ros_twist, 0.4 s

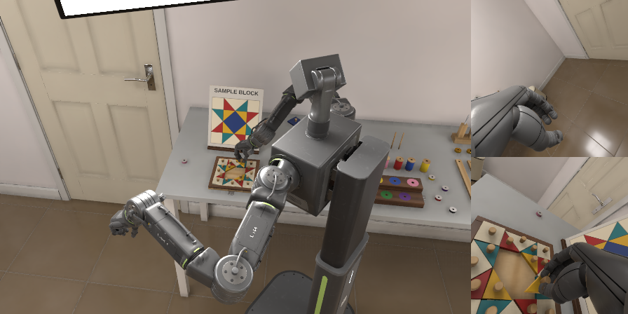R 428 -112 67, 0 0 -100, 100 1 0, 5, tips 13 32 104, 20 50 105, 5 49 105, -8 36 49, -18 35 45. L 360 520 247, 0 0 -100, -98 -21 0, 17, tips 13 -25 104, 20 -54 105, 5 -54 105, -8 -33 56, -18 -33 50. Base. Camera -379 920 1200, 48 -59 -65, -78 -63 -1

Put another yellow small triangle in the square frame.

right_twist: {linear: {x: 0.000, y: 0.002, z: -0.010}, angular: {x: 0.00, y: 0.00, z: 0.00}}
right_gripper: {position: 0.000}
right_thumb: {thumb_x: 0.000, thumb_y: -0.006, thumb_z: 0.004}
right_index: {index_x: 0.000, index_y: 0.000, index_z: 0.000}
right_middle: {middle_x: 0.000, middle_y: 0.000, middle_z: 0.000}
right_ring: {ring_x: 0.000, ring_y: -0.003, ring_z: 0.000}
right_little: {little_x: 0.000, little_y: 0.000, little_z: 0.000}
left_twist: {linear: {x: 0.000, y: -0.001, z: 0.001}, angular: {x: 0.00, y: 0.00, z: 0.00}}
left_gripper: {position: 0.017}
left_thumb: {thumb_x: 0.000, thumb_y: 0.000, thumb_z: 0.000}
left_index: {index_x: 0.000, index_y: 0.000, index_z: 0.000}
left_middle: {middle_x: 0.000, middle_y: 0.000, middle_z: 0.000}
left_ring: {ring_x: 0.000, ring_y: 0.000, ring_z: 0.000}
left_little: {little_x: 0.000, little_y: 0.000, little_z: 0.000}
cmd_vel: {linear: {x: 0.000, y: 0.000}, angular: {z: 0.000}}
